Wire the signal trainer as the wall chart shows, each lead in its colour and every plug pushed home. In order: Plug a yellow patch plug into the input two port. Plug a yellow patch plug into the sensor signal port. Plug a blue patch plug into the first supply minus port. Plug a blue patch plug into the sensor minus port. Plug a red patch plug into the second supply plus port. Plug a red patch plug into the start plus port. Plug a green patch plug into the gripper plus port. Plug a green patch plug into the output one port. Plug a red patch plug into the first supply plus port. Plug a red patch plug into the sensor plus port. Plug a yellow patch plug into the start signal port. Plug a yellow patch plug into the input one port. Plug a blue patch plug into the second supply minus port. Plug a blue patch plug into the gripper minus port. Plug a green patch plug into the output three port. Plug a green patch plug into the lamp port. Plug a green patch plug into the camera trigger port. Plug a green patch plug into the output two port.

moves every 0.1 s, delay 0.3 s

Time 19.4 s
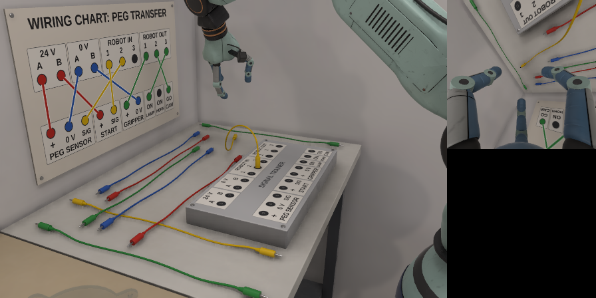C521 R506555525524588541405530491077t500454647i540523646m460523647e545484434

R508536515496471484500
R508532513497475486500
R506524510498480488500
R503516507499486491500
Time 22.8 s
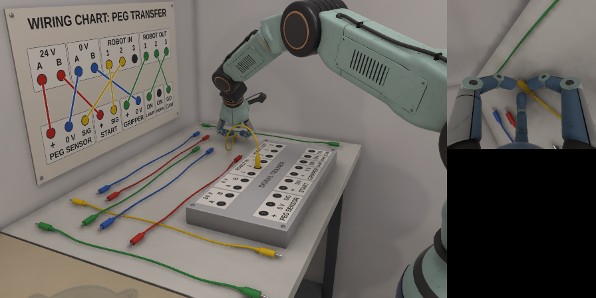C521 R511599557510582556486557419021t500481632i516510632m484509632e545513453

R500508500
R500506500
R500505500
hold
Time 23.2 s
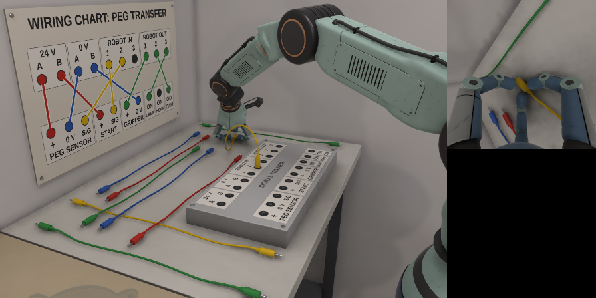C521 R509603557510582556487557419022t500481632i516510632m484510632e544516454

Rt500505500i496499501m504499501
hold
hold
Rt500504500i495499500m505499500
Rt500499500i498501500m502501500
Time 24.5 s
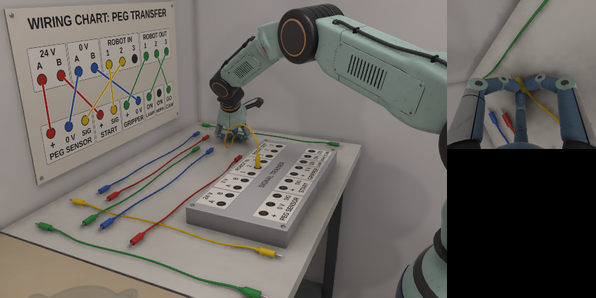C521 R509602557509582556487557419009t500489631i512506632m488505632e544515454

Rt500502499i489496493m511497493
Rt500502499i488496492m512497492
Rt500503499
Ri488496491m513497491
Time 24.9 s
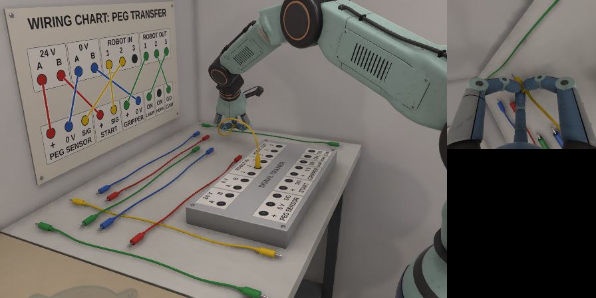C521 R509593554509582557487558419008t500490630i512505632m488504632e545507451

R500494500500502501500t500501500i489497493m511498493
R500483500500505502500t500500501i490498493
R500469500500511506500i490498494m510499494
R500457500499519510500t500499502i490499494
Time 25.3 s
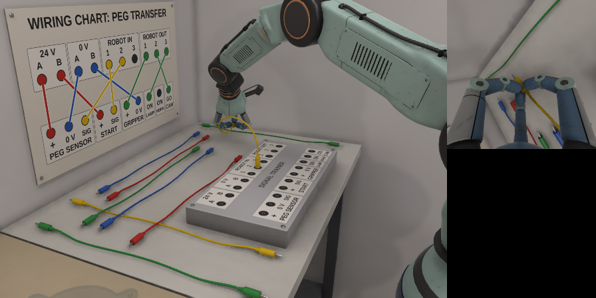C521 R509593554509582557487557419007t500491629i512505632m488505632e545507451

R500448500499525513500m510500494
R499443501499528514500t500499501i491499494
R500442498500530514500t500499501
R501442494500531513500
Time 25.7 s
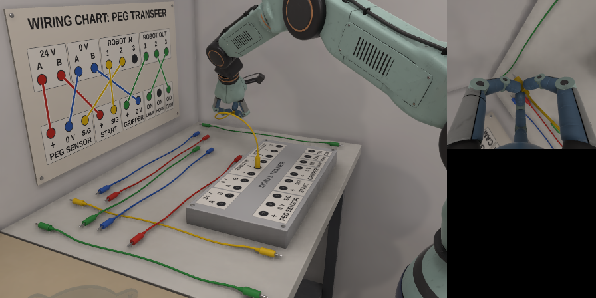C521 R509580554512583554467555423008t500491630i512505632m488505632e546503449

R502445484501532513500
R504454470502532512500
R505465457503532511500t500499500
R506480447504532510500
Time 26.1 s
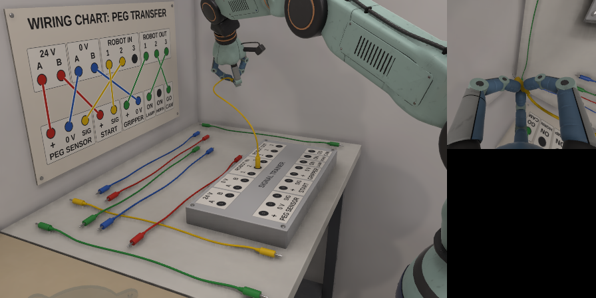C521 R509554552517586548427543447008t500489631i513505632m488505632e546504450

R507491442505532509500i491499494
R508497441506532509500t500502499i493498496m507497496
R508500440507532509500t500502498
R507501440507531509500
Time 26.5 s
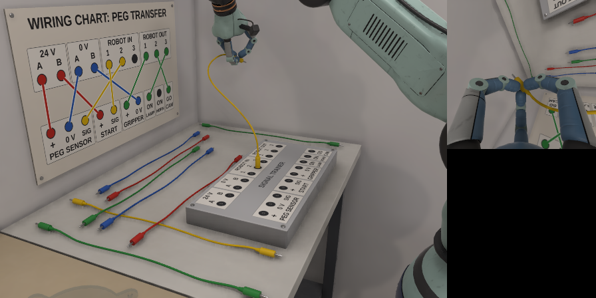C521 R511539535523587543405529491009t500489631i513505632m488505632e548486438

R507501440508531508500
R507501440509532508500m507499495
R507501440510531508500t500500501i492498496
R507502440511531508500
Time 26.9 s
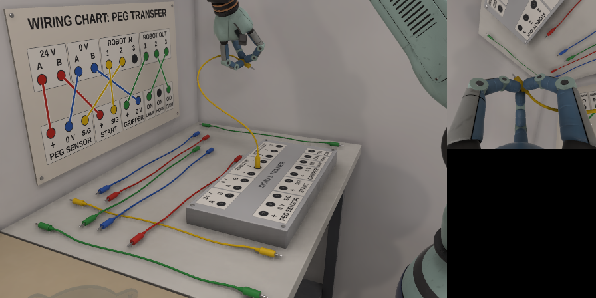C521 R515538509530586541409513539008t500490630i513505632m488504632e553469420

R508502440512531507500
R508501440513530507500m508499495
R507502440514529507500
R507505440515529508500i492499495
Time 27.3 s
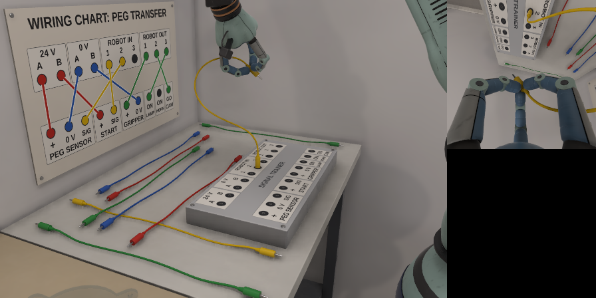C521 R519538483538584539437493577008t500490630i512505632m488504632e558460405

R508513444516528508500
R509526450517527507500
R508540461518527508500m508500495
R507552476519527509500
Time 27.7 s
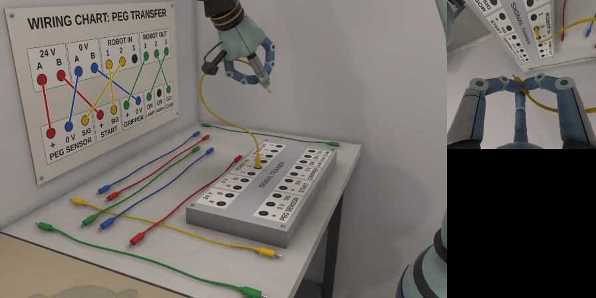C521 R523539456545580539478467592008t500490631i512505632m488504632e565455394

R506558490520526509500
R504559499521524509500
R504554502518520509500
R504544502513514507500
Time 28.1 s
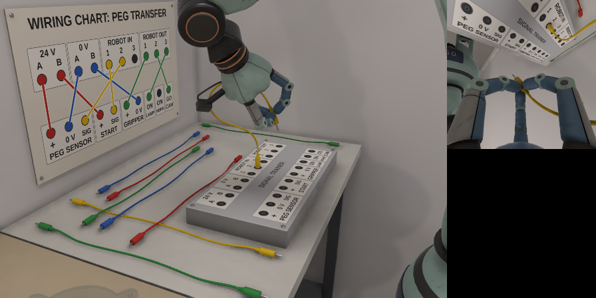C521 R527558440553574543524439576008t500490631i512505632m488505632e556459393

R503532501508508504500
R502522501
R501513501
R501506500500500501500
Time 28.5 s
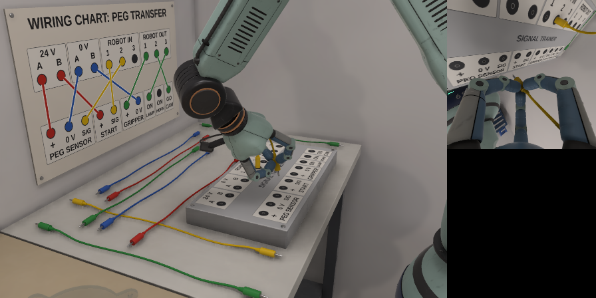C521 R529578440557569545547428551008t500490631i512505632m488505632e544466397

R500503500m509500495
hold
Rm508500495
hold
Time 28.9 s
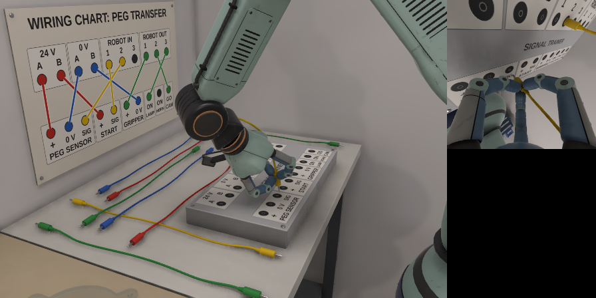C521 R529585440557568546550427548008t500490631i512505632m488505632e539470398

Ri491500495
hold
Rt500501499i493499496m506497496
hold
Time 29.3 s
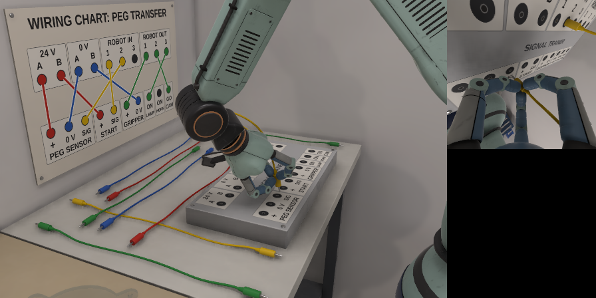C521 R529585441556569546550427548008t500490631i513504632m489506632e539470398

hold
R501500500501500505500
R501500500502500509500
R502500501503500511500
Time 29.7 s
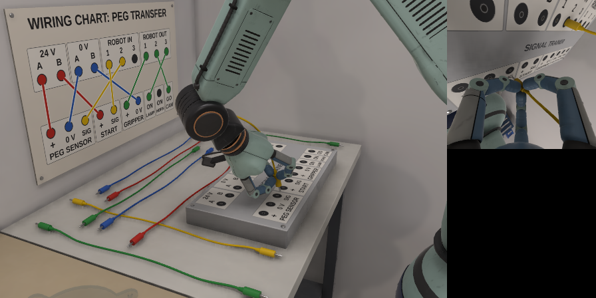C521 R529585441556569546550427548008t500490630i512504632m489506632e540470398

R502501501503500511500m507498496
R501501500503500511500
R501501500503500510500
R501503500502500506500
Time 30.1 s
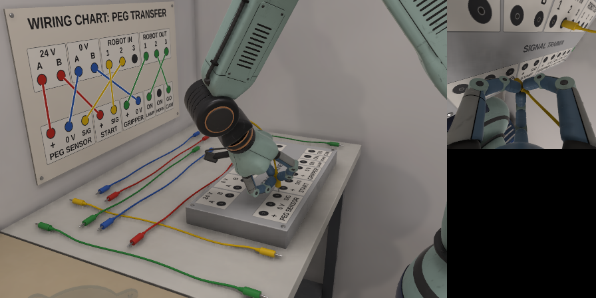C521 R529585441547574548559433545008t500490630i512504632m488505632e545465397

R500504500
R499505500
R500505501
R501505500
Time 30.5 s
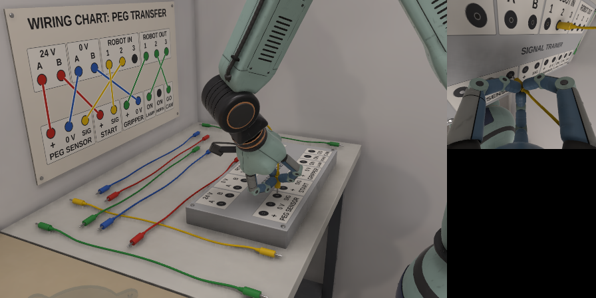C521 R530586441538577551566439543008t500490630i512504632m488505632e548464396

R500505500
Rt500500501
R500502500
hold
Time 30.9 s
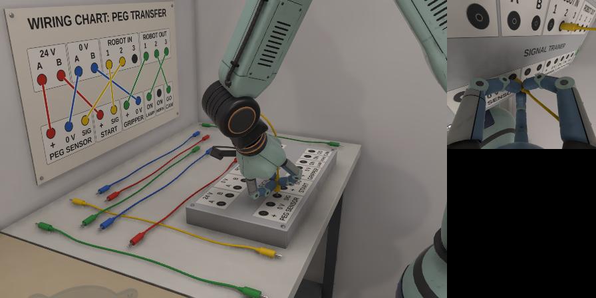C521 R530588441538577551566439543008t500490630i513504632m489506632e546465397

hold
hold
hold
hold
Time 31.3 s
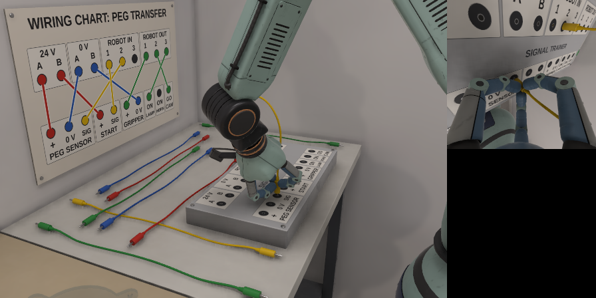C521 R529589441538577551566439543008t500490630i513504632m489506632e546465397

hold
Ri492499495
R500501500499500501500i494499497m505498497
R501500501494500504500i498500499m502499499
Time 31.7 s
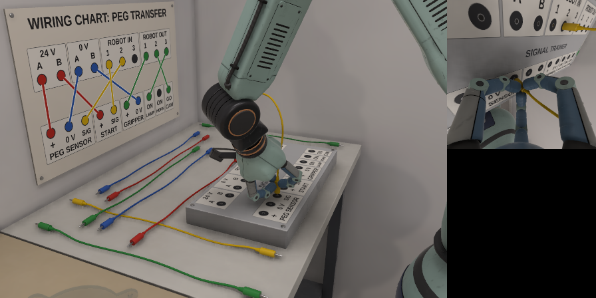C521 R529589441538577551566439543008t500490630i513504632m489506632e546465397

R502500502488500506500t500499500i501501500m499501500
R502500503486500507500t500498500i502501500m498501500
R502500503487500508500
R502499503487500508500
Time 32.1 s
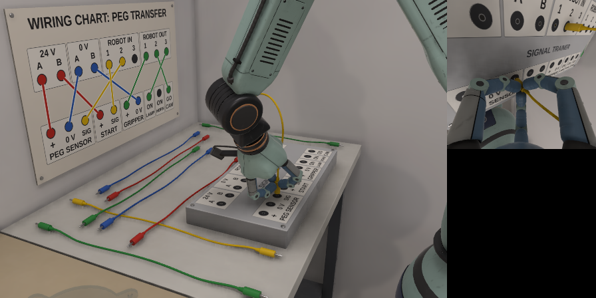C521 R530589441535582545568444547008t500490631i513504632m488506632e548464397

R502499502487499508500
R502500502486499508500
R501500502488500507500
R500500502493500504500
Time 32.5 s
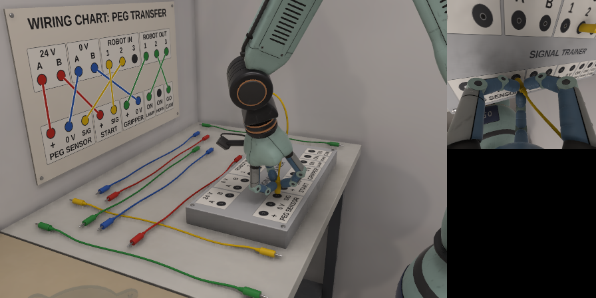C521 R530589441524594525574466558012t500488631i514505632m486507632e557459400

Rt500500499
hold
Rt500498501i495500500m504499500
Rt500498502
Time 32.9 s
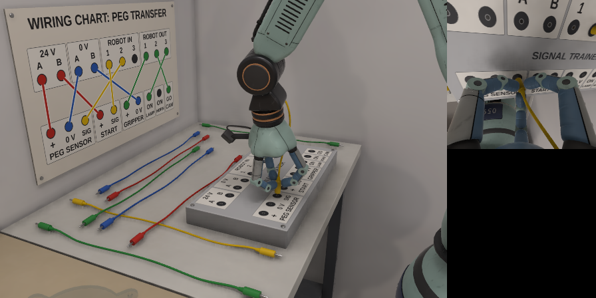C521 R530590441518597514575477562013t500487631i515505632m486507632e560459401

Ri499502500m500501500
R500501500t500504498i494498496m505497496
R499503499t500508495i490496492m510495492
R499504499t500508495i489495492m511494492
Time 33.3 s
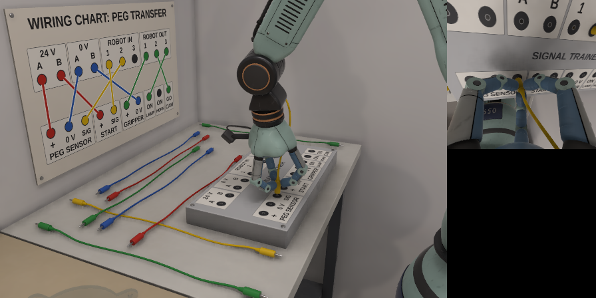C521 R530590441518597514576477561011t500485632i512505633m488506633e560459401

R500505500t500509494i489494491m512494491
R501507501t500510494i488493490m513493490
R501507501t500511494i486492489m515491489
R501507501t500512493i485491487m516490487
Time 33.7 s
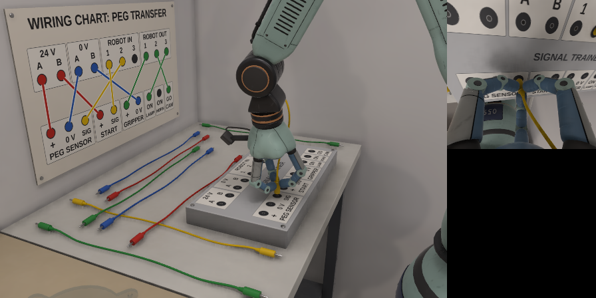C521 R530591441518597514576477562008t500488630i510505630m489506630e559459402

R501507501t500512492m517490486
Ri484491487
hold
hold
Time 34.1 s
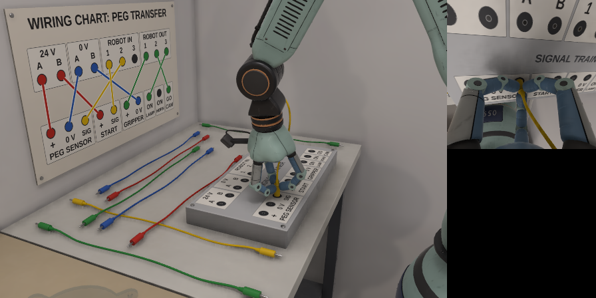C521 R530592441517597514576478562008t500488630i510506630m489506630e558460402

R501501501
R501498501t500509495i488493491m513492491
R501497501t500503498i495497497m505497497
R501495501t500499499i501501500m500501500
R501487501t500497499i502502500m498502500
R500475500t500501499i499501499m501501499
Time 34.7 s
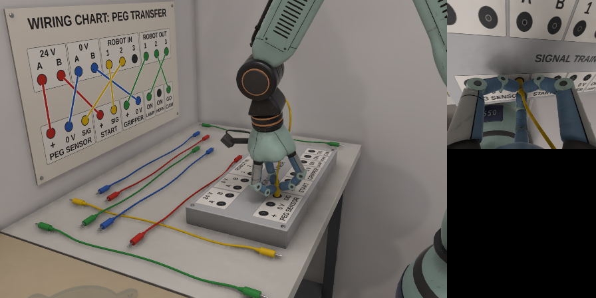C521 R530592441518597514576478562008t500487631i510505630m489506631e558460402

R500461499t500497500i504503500m497502500
R500449500t500494501i507504501m494503501
R500441500t500482504i518510504m483510504
R497436500499500500500t500480510i522513514m476514515
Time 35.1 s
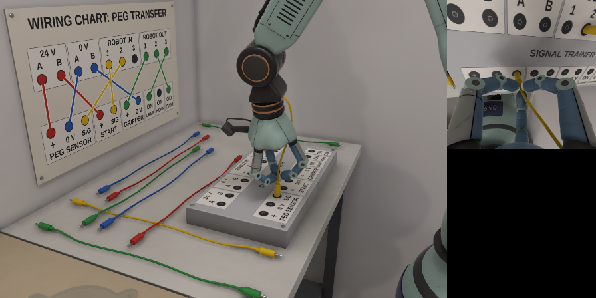C521 R530584441518597514576477561010t500486630i511506630m488507631e562457399

R487439499494500501500t500476514i519511513m480511513
R473448499489500503500t500489508i506503501m494503501
R455478498486498505500t500496501i502501499m500500498
R443508496485497508500t500506496i497498494m504498494
